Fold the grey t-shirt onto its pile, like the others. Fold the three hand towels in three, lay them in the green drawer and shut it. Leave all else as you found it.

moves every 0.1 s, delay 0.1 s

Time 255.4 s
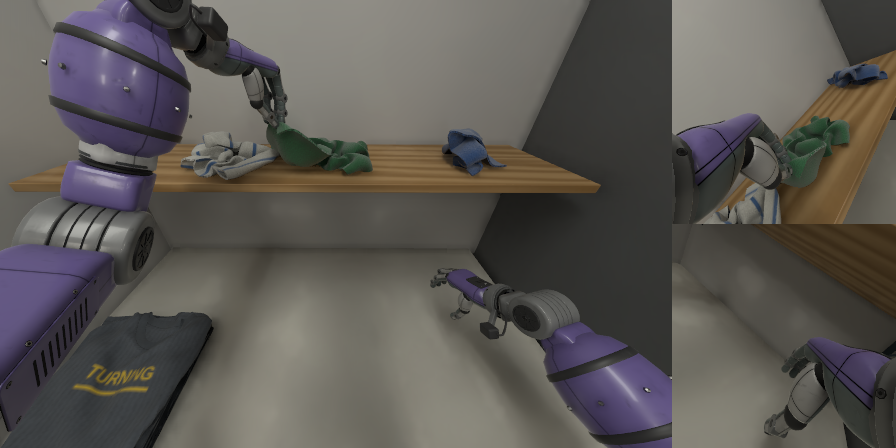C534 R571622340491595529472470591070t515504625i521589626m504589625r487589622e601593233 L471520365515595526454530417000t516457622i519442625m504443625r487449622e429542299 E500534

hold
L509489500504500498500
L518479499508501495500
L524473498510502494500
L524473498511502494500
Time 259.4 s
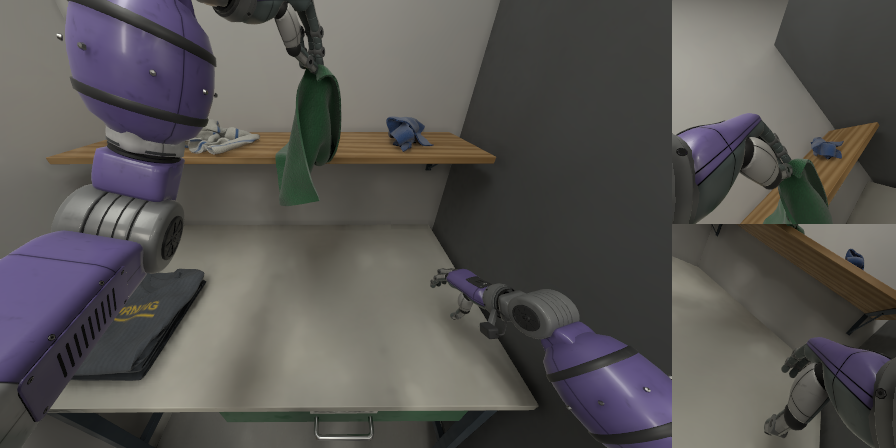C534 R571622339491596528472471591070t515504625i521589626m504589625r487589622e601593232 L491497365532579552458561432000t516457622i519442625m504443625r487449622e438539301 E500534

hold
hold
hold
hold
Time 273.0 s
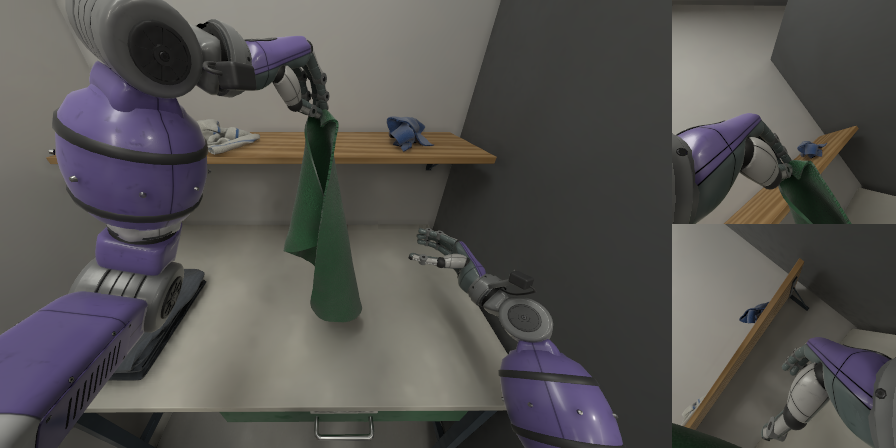C534 R549583347412500547547500588080t515499625i521594626m504594625r488595622e571610233 L493513347539573556459568439000t516457622i519442625m504443625r487449622e433561296 E500534

hold
hold
hold
hold
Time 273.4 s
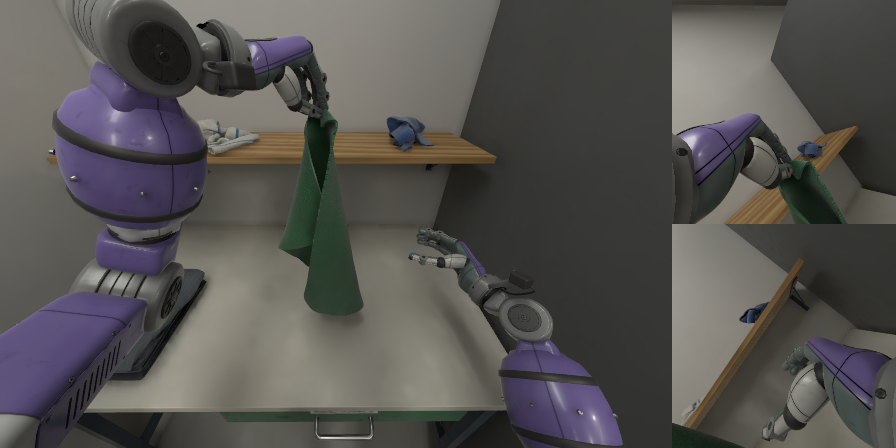C534 R549583347412500547547500588080t515499625i521594626m504594625r488595622e571610233 L493513347539573556459568439000t516457622i519442625m504443625r487449622e433561296 E500534

hold
hold
hold
hold
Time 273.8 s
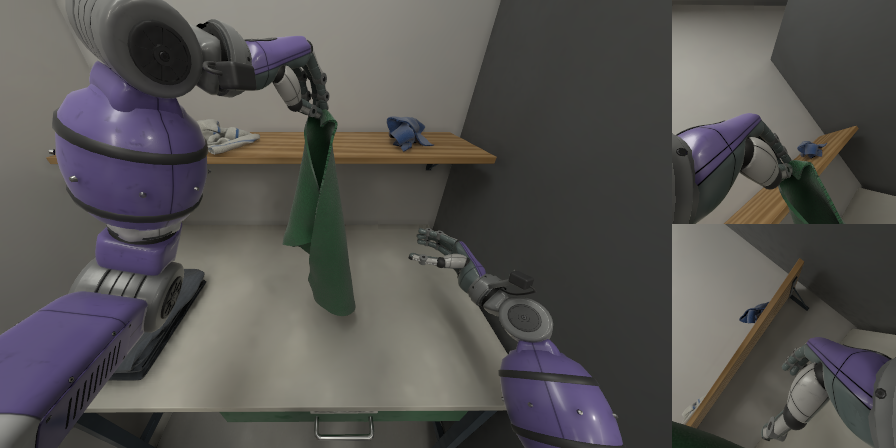C534 R549583347412500547547500588080t515499625i521594626m504594625r488595622e571610233 L493513347539573556459568439000t516457622i519442625m504443625r487449622e433561296 E500534

hold
hold
hold
hold
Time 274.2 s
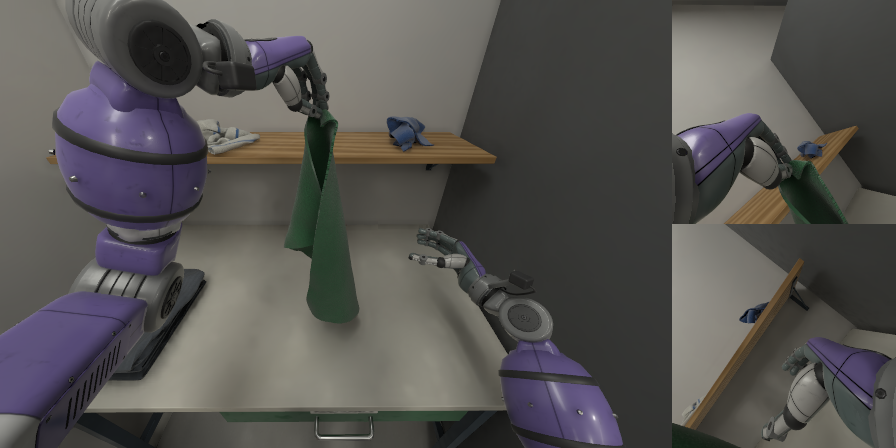C534 R549583347412500547547500588080t515499625i521594626m504594625r488595622e571610233 L493513347539573556459568439000t516457622i519442625m504443625r487449622e433561296 E500534

hold
hold
hold
hold
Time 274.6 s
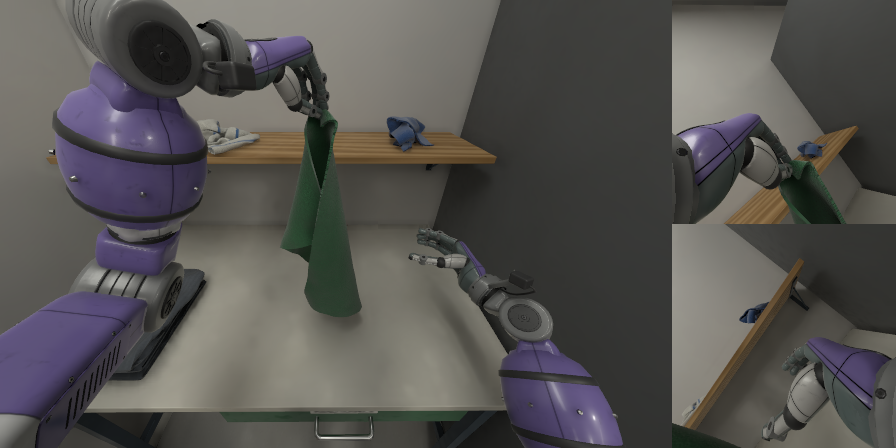C534 R549583347412500547547500588080t515499625i521594626m504594625r488595622e571610233 L493513347539573556459568439000t516457622i519442625m504443625r487449622e433561296 E500534

hold
hold
hold
hold
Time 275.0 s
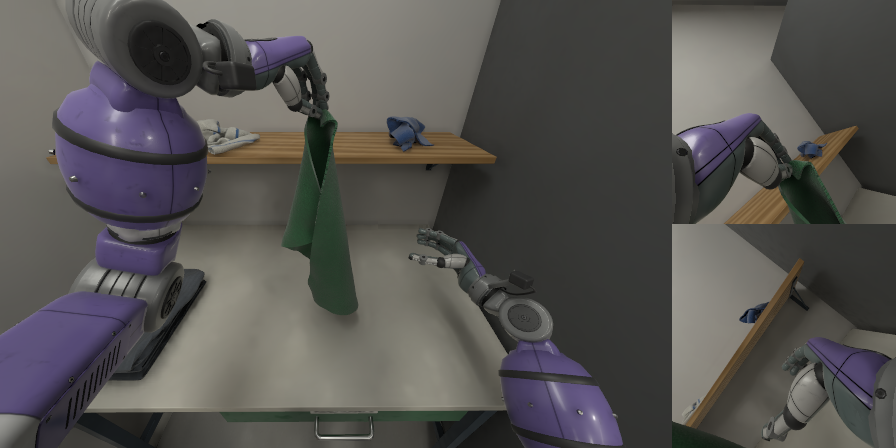C534 R549583347412500547547500588080t515499625i521594626m504594625r488595622e571610233 L493513347539573556459568439000t516457622i519442625m504443625r487449622e433561296 E500534

hold
hold
hold
hold
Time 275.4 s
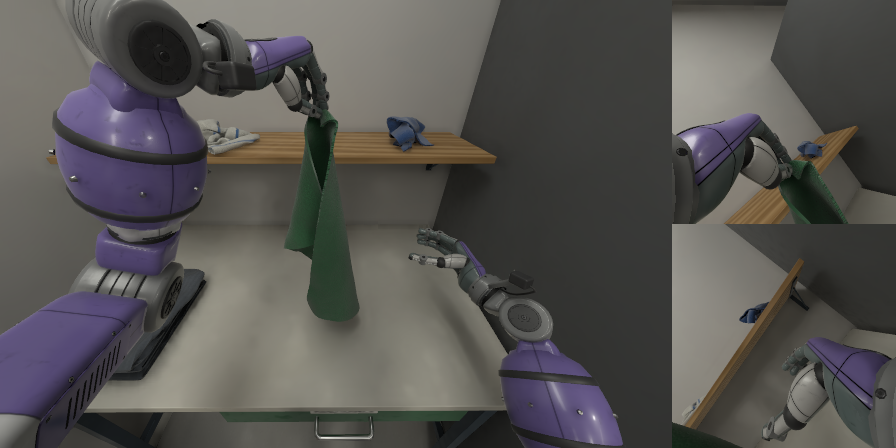C534 R549583347412500547547500588080t515499625i521594626m504594625r488595622e571610233 L493513347539573556459568439000t516457622i519442625m504443625r487449622e433561296 E500534

hold
hold
hold
hold
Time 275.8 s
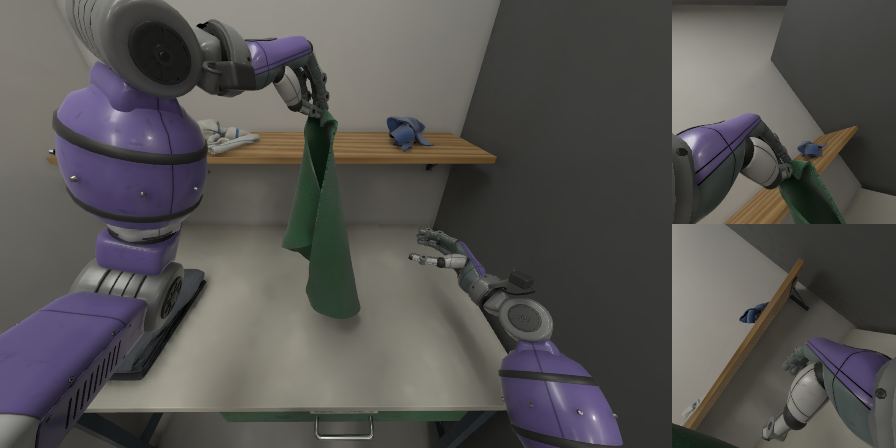C534 R549583347412500547547500588080t515499625i521594626m504594625r488595622e571610233 L493513347539573556459568439000t516457622i519442625m504443625r487449622e433561296 E500534

hold
hold
hold
hold
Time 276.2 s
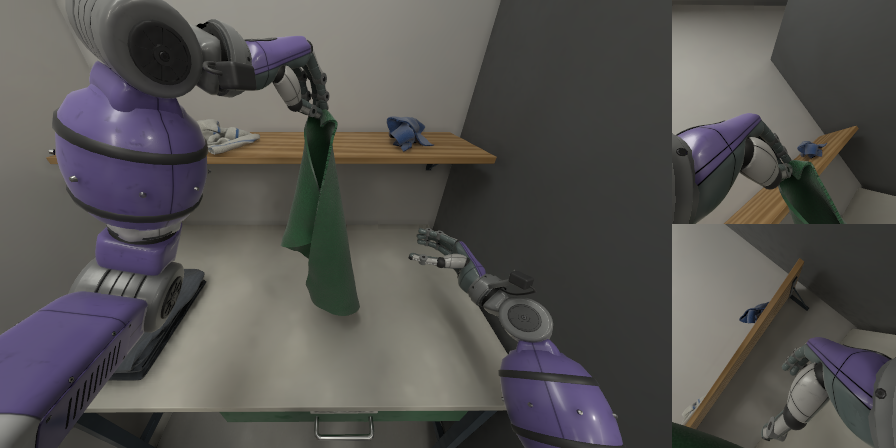C534 R549583347412500547547500588080t515499625i521594626m504594625r488595622e571610233 L493513347539573556459568439000t516457622i519442625m504443625r487449622e433561296 E500534

hold
hold
hold
hold
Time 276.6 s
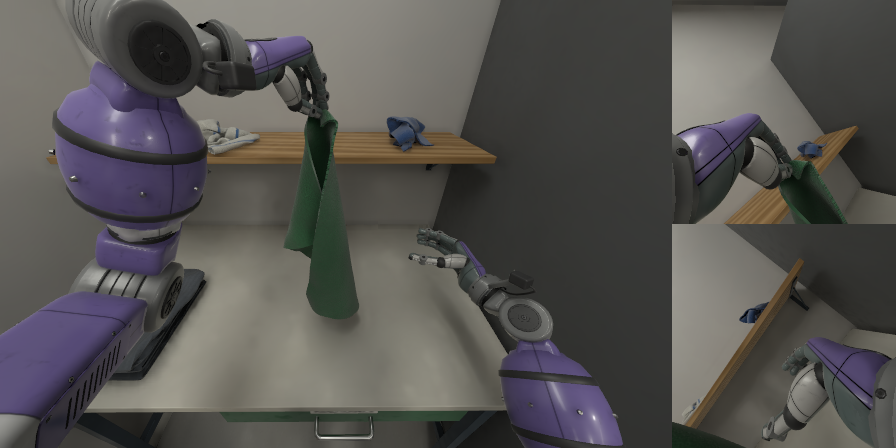C534 R549583347412500547547500588080t515499625i521594626m504594625r488595622e571610233 L493513347539573556459568439000t516457622i519442625m504443625r487449622e433561296 E500534

hold
hold
hold
hold
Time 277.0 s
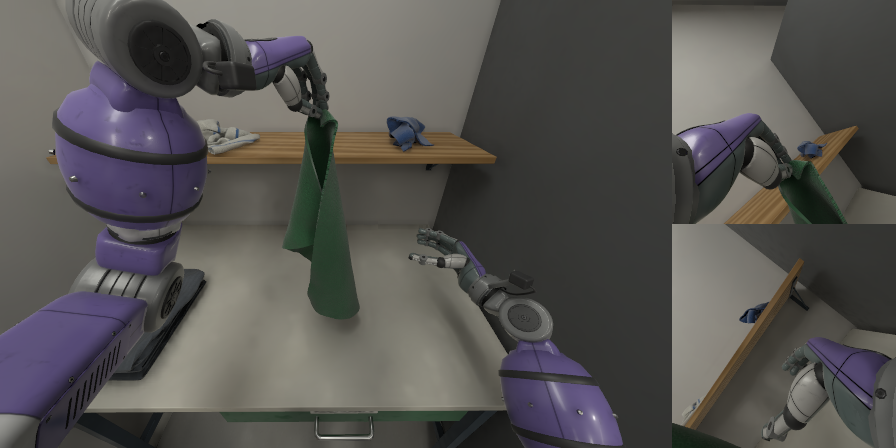C534 R549583347412500547547500588080t515499625i521594626m504594625r488595622e571610233 L493513347539573556459568439000t516457622i519442625m504443625r487449622e433561296 E500534

hold
hold
hold
hold
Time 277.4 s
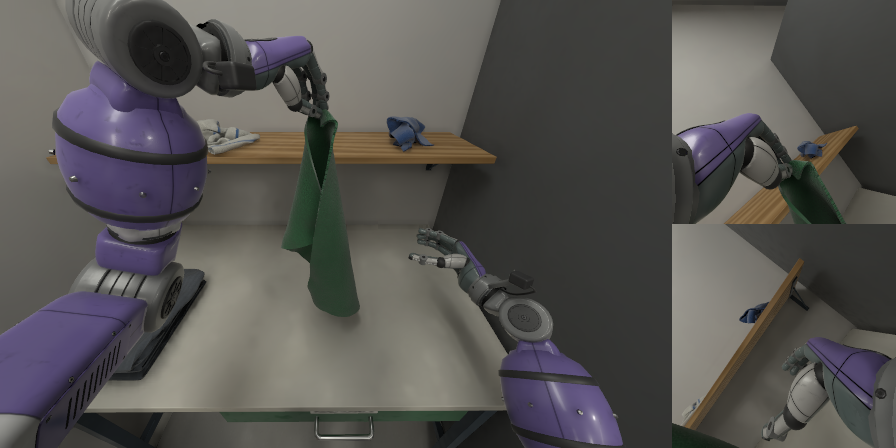C534 R549583347412500547547500588080t515499625i521594626m504594625r488595622e571610233 L493513347539573556459568439000t516457622i519442625m504443625r487449622e433561296 E500534

hold
hold
hold
hold
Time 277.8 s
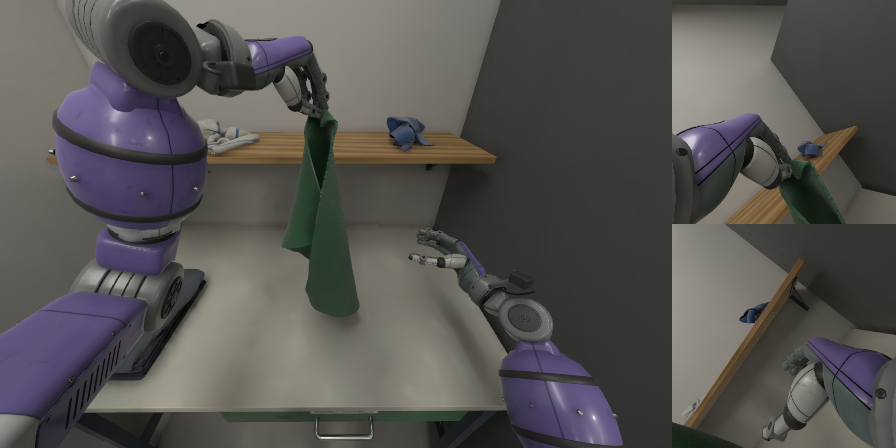C534 R549583347412500547547500588080t515499625i521594626m504594625r488595622e571610233 L493513347539573556459568439000t516457622i519442625m504443625r487449622e433561296 E500534

hold
hold
hold
hold
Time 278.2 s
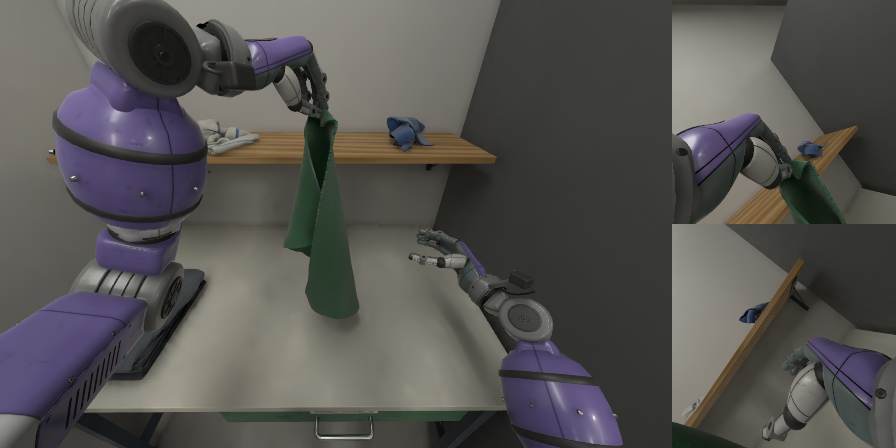C534 R549583347412500547547500588080t515499625i521594626m504594625r488595622e571610233 L493513347539573556459568439000t516457622i519442625m504443625r487449622e433561296 E500534

hold
hold
L502500502
R502503497500501500500 L511501512500500501500
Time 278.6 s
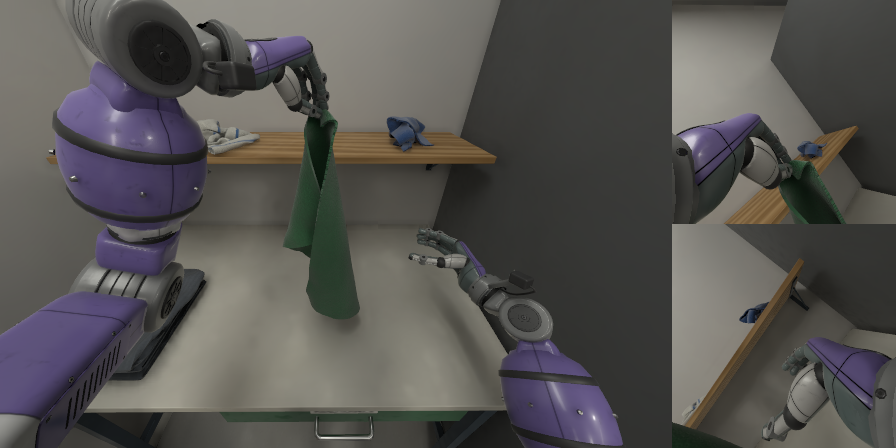C534 R549583347412500547547500588080t515499625i521594626m504594625r488595622e571610233 L493513347539573556459568439000t516457622i519442625m504443625r487449622e433561296 E500534

R505506495 L520503523499500501500
R506508493500501500500 L525505528498500501500
R506508493500501500500 L524505528498500501500e507487506
R505508494500501500500 L519506525499499501500e502487505
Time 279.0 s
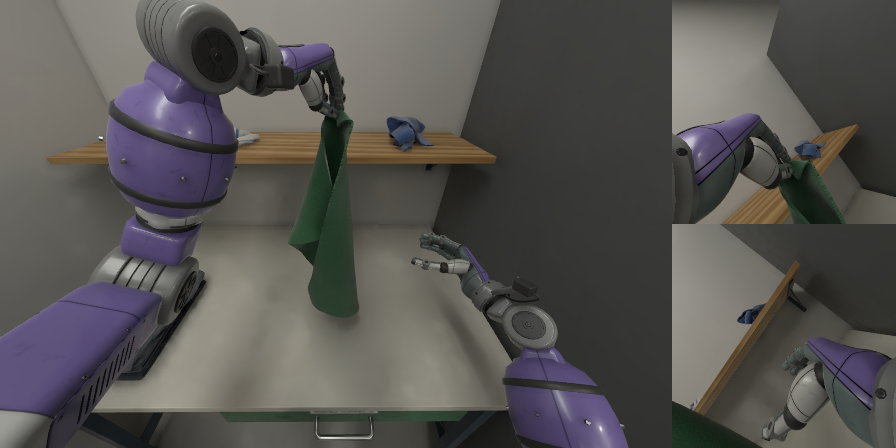C534 R551585345412500548548500588080t515499625i521594626m504594625r488595622e571610230 L501514356538575554458566438000t516457622i519442625m504443625r487449622e437559298 E500534

R505508494500501500500 L515507523499499501500e501488504
R505508494500501500500 L514508519499500501500e501490503
R505508494500501500500 L513508517498500501500e502491502
R503509494500501500500 L509508515498500501500e504495501
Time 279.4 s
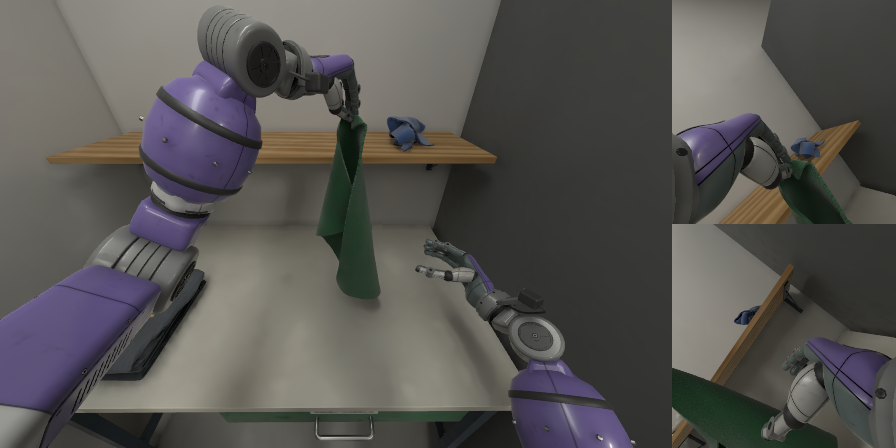C534 R553588342413500550550500587080t515499625i521594626m504594625r488595622e571610227 L507517364536577553457564436000t516457622i519442625m504443625r487449622e438554300 E500534

R502508494500501500500 L507509512499500501500e502496501
R501509494500502500500 L505510508499500501500e499498500
R501509494 L502511505498500501500
R501508494500501500500 L499511502498498501500
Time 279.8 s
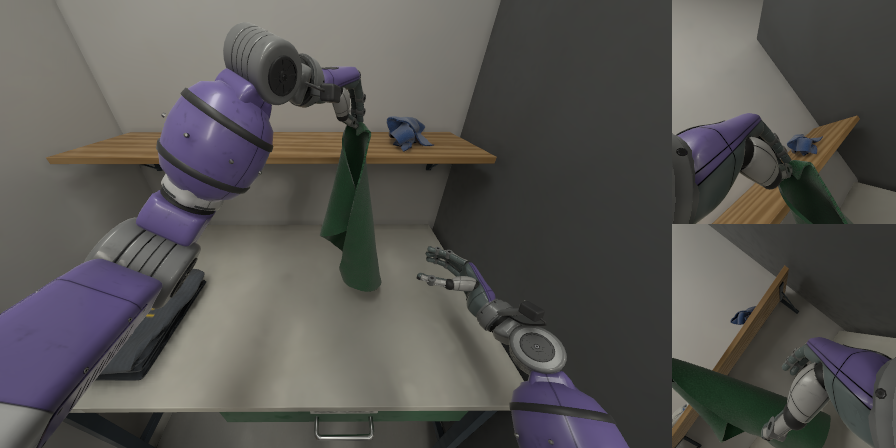C534 R554592340414500552552500586080t515499625i521594626m504594625r488595622e570611223 L510521369534579551456561435000t516457622i519442625m504443625r487449622e439552300 E500534

R501509494500501500500 L496513500499497501500
R500511494 L493515497499496501500
R499511495500502500500 L489516496499496501500
R499510495 L486517495499495501500
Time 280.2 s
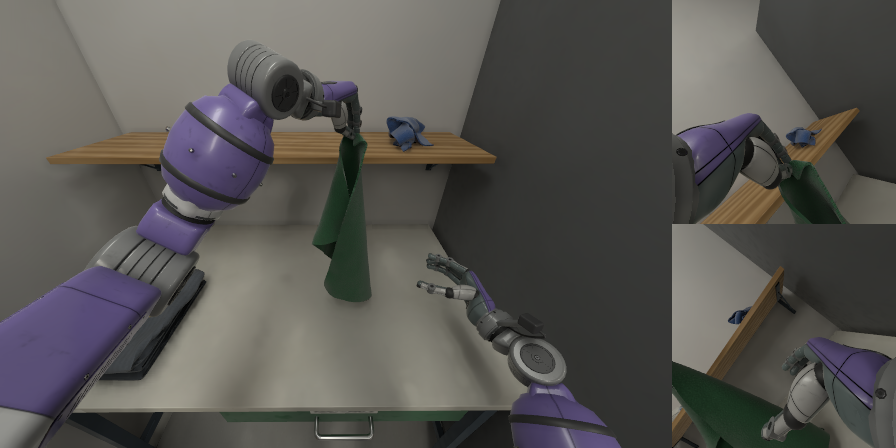C534 R554596338415500553553500585080t515499625i521594626m504594625r488595622e568611220 L508527369531581550458559431000t516457622i519442625m504443625r487449622e438555299 E500534

R500510495 L484518494499496500500
R500510495500501500500e499500493 L483518494498496500500
R500510495500502500500e501499492 L482518494498496501500
R499509495e503498492 L481518493499496501500
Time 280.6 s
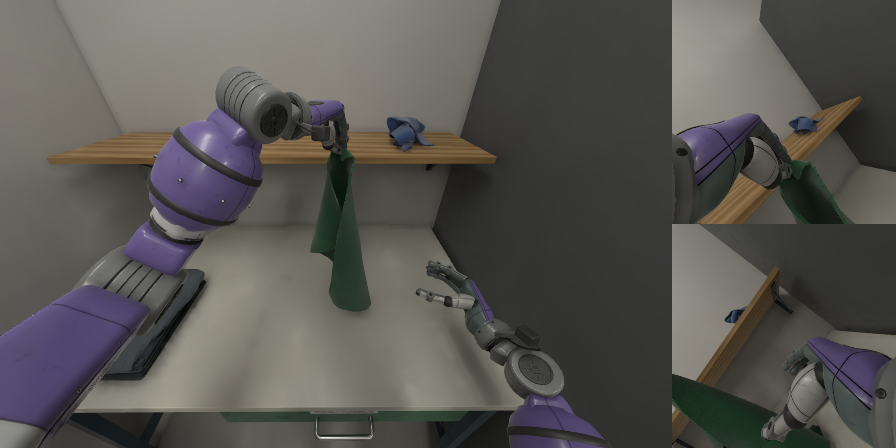C534 R554600336416500555555500584080t515499625i521594626m504594625r488595622e567611217 L501534366528582551462558428000t516457622i519442625m504443625r487449622e433560296 E500534

R500508495500501500500e504498493 L481517492499496501500
R499509496e501499494 L481518493498496501500
R499509496 L481517493498496501500
R498507496 L480515491499496500500
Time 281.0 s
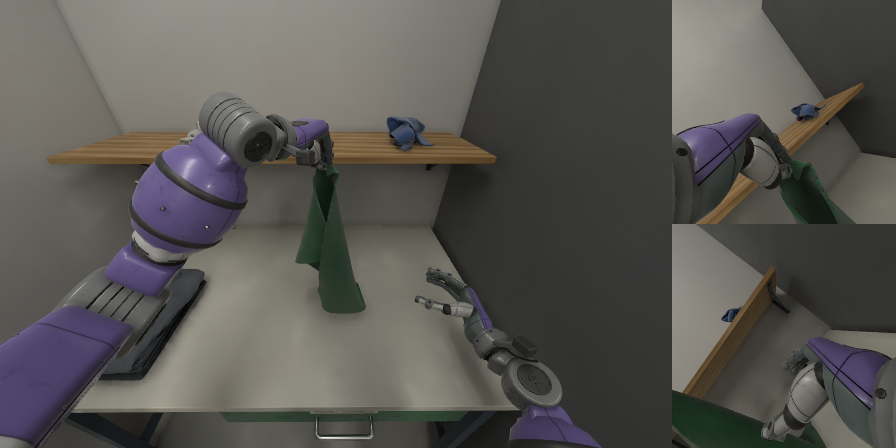C534 R554604334417500556556500583080t515499625i521594626m504594625r488595622e568610214 L493542364524583551465556425000t516457622i519442625m504443625r487449622e427566292 E500534

R498507495 L479516490499496500500
R497506495e498500495 L478517490499497501500
R496506496e501499494 L478516489499497501500
R495507496e502499494 L477516489498497501500
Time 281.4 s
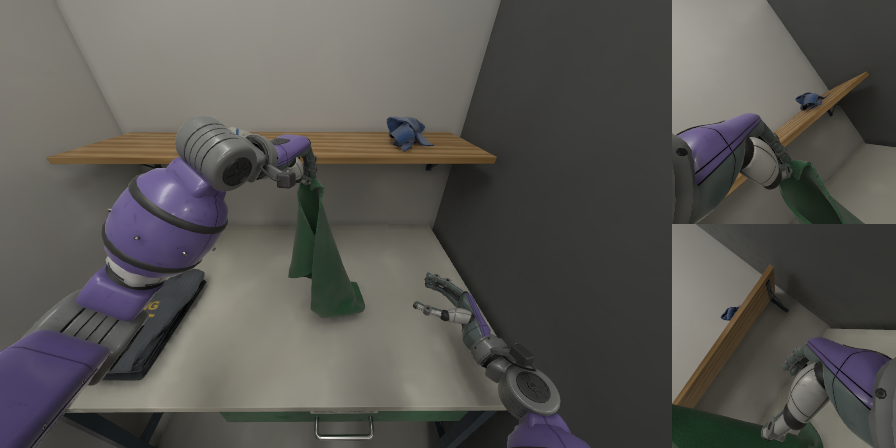C534 R553607332417500556556500583080t515499625i521594626m504594625r488595622e566611212 L484548359521583551469555423000t516457622i519442625m504443625r487449622e420571287 E500534

R495506496e501499495 L477515489498496500500
R495506496e499499495 L477515489498496500500
R495505496e496500496 L477514488499496501500
R494505496e497500496 L478513489499497501500
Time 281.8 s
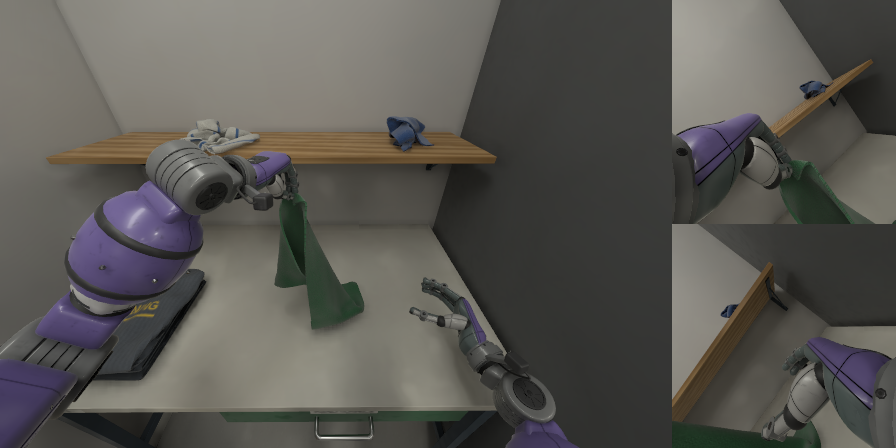C534 R551609331417500556556500583080t515499625i521594626m504594625r488595622e566610210 L475555355518584550473554420000t516457622i519442625m504443625r487449622e412575280 E500534

R494505496e500499495 L478513490498497501500
R494503497e503498496 L479510491499497500500
R495503497e503499496 L480510492499497500500
R494504497e500500497 L480511492498497501500
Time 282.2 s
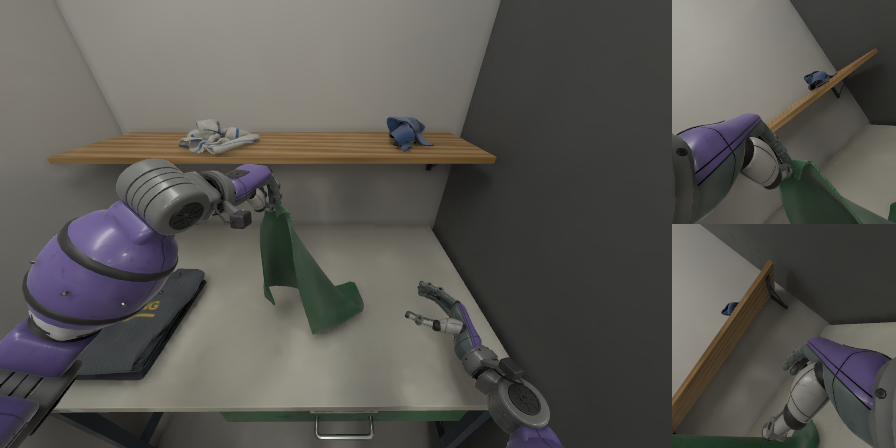C534 R548611329417500556556500583080t515499625i521594626m504594625r488595622e566610209 L466560351515585550476552418000t516457622i519442625m504443625r487449622e405577272 E500534

R494503497e497500497 L480510492498497501500
R493501498e497499497 L480507492499497500500
R492503497e500499497 L480510493498497500500
R492503498e502499497 L481509493498497501500
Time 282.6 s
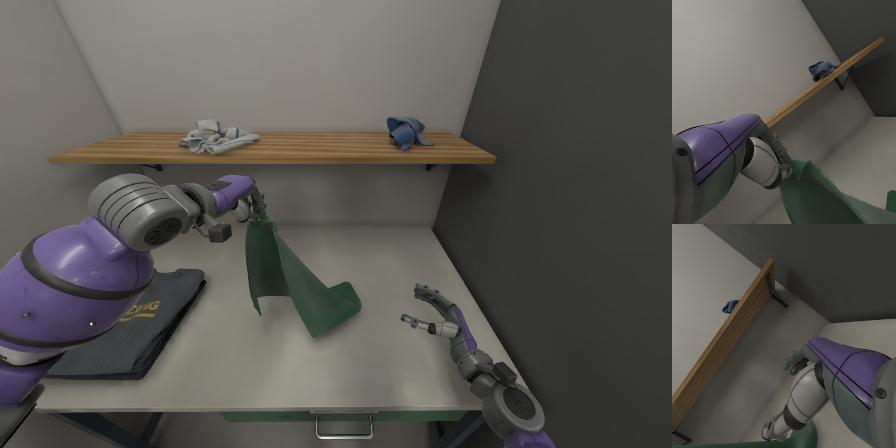C534 R546612328417500556556500583080t515499625i521594626m504594625r488595622e566610208 L458564348513586549479550416000t516457622i519442625m504443625r487449622e400577265 E500534

R492502498e503499497 L482508493498497501500
R492501498e500500498 L482506494499497500500
R492502498e497500497 L483507494498497500500
Re497500499 L489503496
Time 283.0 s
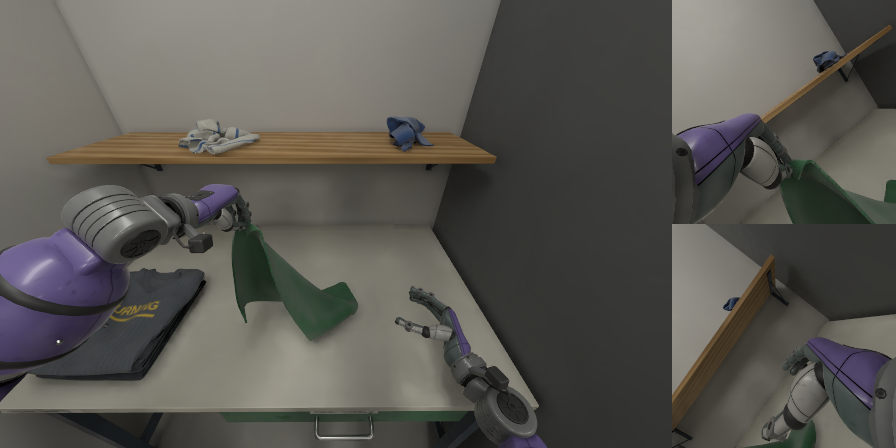C534 R542613327417500556556500583080t515499625i521594626m504594625r488595622e566609206 L450567345510588547482548414000t516457622i519442625m504443625r487449622e394577258 E500534

R498499500
hold
hold
hold
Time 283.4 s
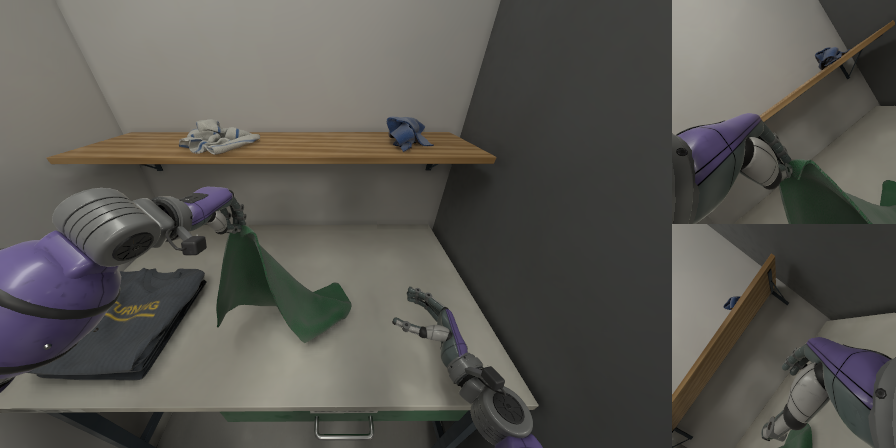C534 R541613327417500556556500583080t515499625i521594626m504594625r488595622e565609206 L448568344510588547483548414000t516457622i519442625m504443625r487449622e393576256 E500534

hold
L500500500
hold
hold
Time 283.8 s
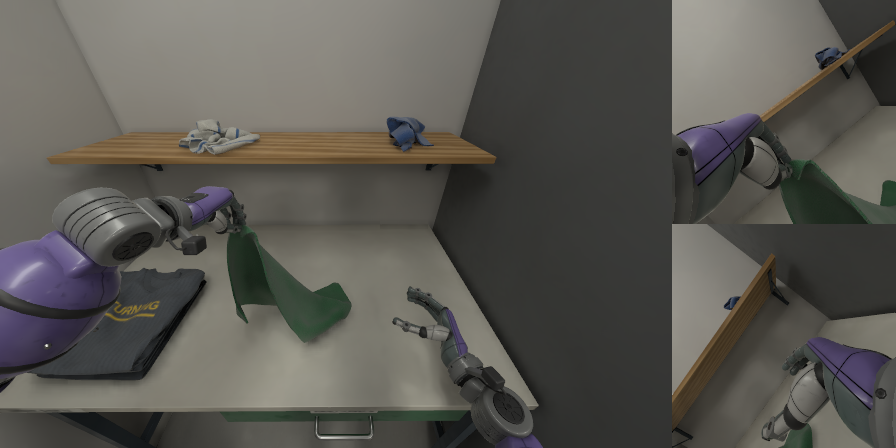C534 R541613327417500556556500583080t515499625i521594626m504594625r488595622e565609206 L448567344510588547483548414000t516457622i519442625m504443625r487449622e393576256 E500534

hold
hold
hold
hold
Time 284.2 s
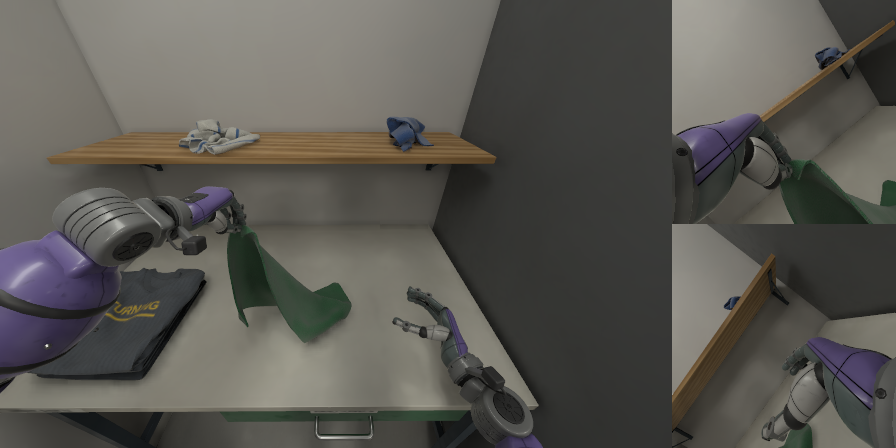C534 R541613327417500556556500583080t515499625i521594626m504594625r488595622e565609206 L448567344510588547483548414000t516457622i519442625m504443625r487449622e393576256 E500534

hold
hold
hold
hold
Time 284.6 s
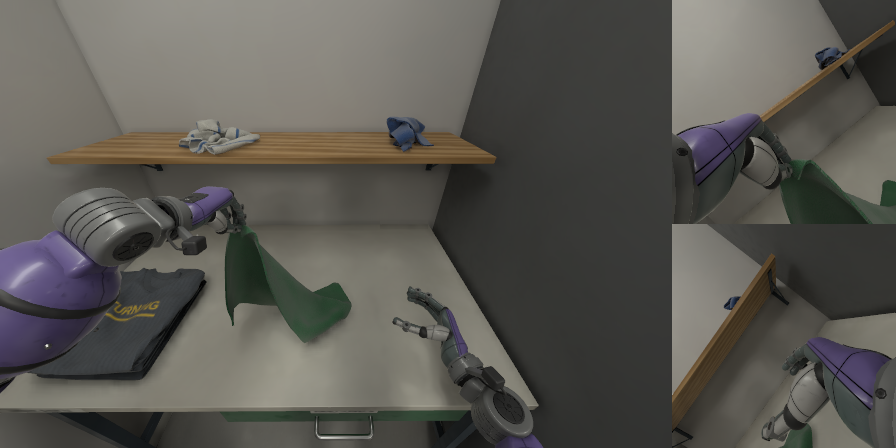C534 R541613327417500556556500583080t515499625i521594626m504594625r488595622e565609206 L448567344510588547483548414000t516457622i519442625m504443625r487449622e393576256 E500534

R489500498498501498500m500499500r500499500 L501499501500497500500
R477500495497501496500t500502500e513496495 L503499502500494500500
R471499493497500495500t500508501i499496500m500497500e496500493 L505498503500493500500
R471498493497500495500t500503500i500498500r500498500e468505492 L505498503500493500500
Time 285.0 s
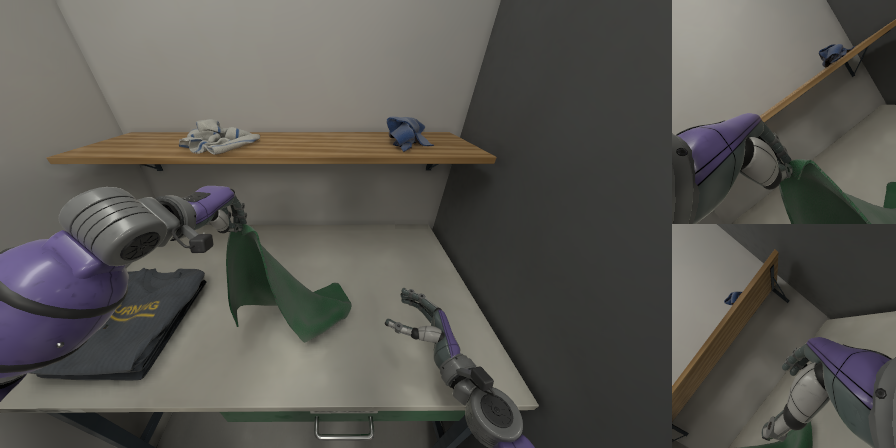C534 R536613326417505556556500583079t515500625i521594626m504594625r488594622e568608205 L449567345507588547488548413000t516457622i519442625m504443625r487449622e394577257 E500534

R471498495496501494500t500504500i500498500e451506492 L503497503501493500500
R473499495496501494500t500497499e456503493 L503498503500493501500
R484501497497501496500t500502500i500498500m500498500e487500497
R495500499t500498500i500500499m501500500e517499500
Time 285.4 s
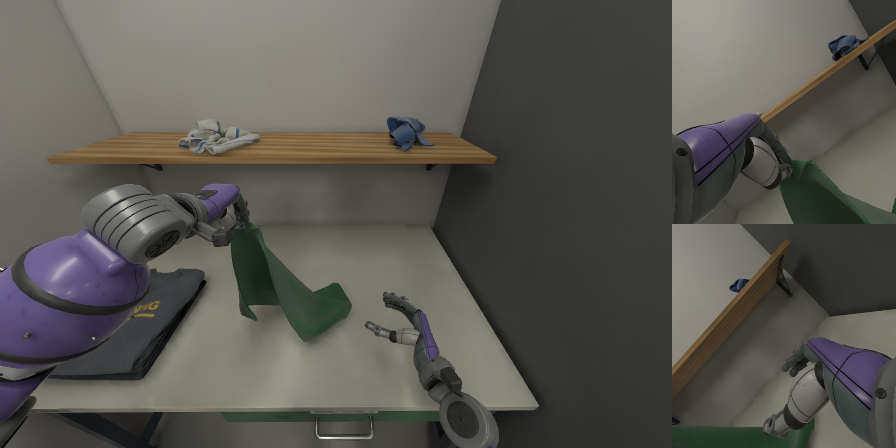C534 R525613324419514557557500582074t515503625i521591626m504592625r488592622e553610202 L450566346502588548496548412000t516457622i519442625m504443625r487449622e399579262 E500534

Rt500499500i500501500e529498503
Rm500501500e527498504
Ri500501500e523497504
Re521497504
